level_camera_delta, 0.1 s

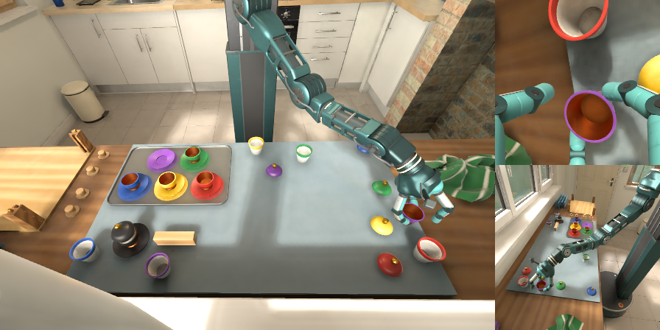R 454 567 303, 34 88 -32, -64 47 61, 59, tips 0 -37 152, 33 19 152, -33 19 152. Base. Camera 628, -3 75 66, 100 4 0

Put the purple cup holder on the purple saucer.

R500500500500500500477t500507498i488493497m513493496 B500500500
